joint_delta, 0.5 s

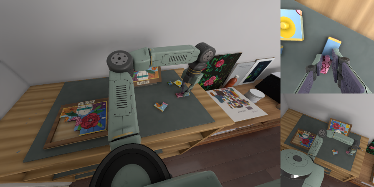R joints -4 108 86 97 72 91 -28, 582 -371 41, 0 0 -100, -91 -41 0, 21. Torso joints 607. Base. Camera 234 -16 466, 67 -14 -73, -20 -98 0

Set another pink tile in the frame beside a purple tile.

R500507492495492507502479 B500500500
